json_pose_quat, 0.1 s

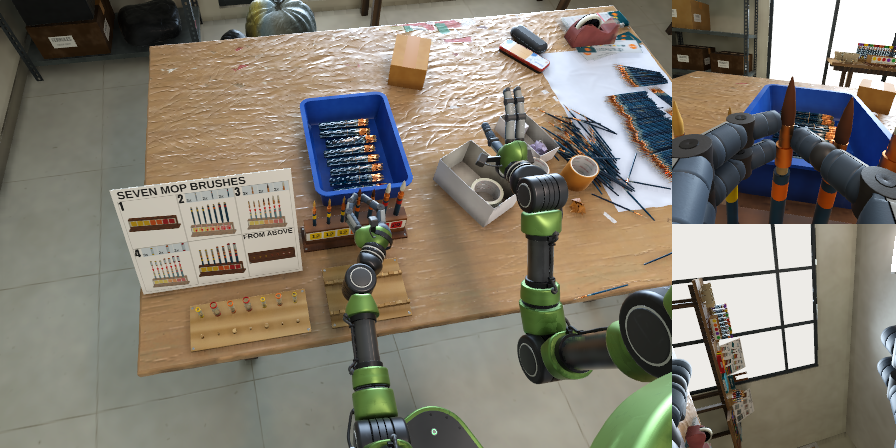R 598 -462 1160, 88 -41 26, -23 11 97, 126, tips 0 -75 146, 12 74 147, -12 74 147. L 690 -158 937, 94 -33 -3, -33 -94 0, 6, tips 0 13 145, 12 -10 146, -12 -11 147. Base. Camera 195 296 1912, 41 -32 -85, -57 -82 3
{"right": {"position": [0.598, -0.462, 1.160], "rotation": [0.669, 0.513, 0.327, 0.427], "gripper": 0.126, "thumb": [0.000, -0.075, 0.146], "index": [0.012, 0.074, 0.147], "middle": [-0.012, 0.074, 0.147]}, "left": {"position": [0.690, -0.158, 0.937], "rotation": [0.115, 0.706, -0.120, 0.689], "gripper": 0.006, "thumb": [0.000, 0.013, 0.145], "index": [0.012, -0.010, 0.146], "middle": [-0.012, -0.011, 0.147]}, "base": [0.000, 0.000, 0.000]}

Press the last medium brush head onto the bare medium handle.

{"right": {"position": [0.598, -0.462, 1.159], "rotation": [0.669, 0.512, 0.328, 0.427]}, "left": {"position": [0.691, -0.158, 0.935], "rotation": [0.115, 0.706, -0.121, 0.688], "gripper": 0.000, "thumb": [0.000, 0.000, 0.140], "index": [0.012, 0.000, 0.143], "middle": [-0.012, 0.002, 0.141]}}
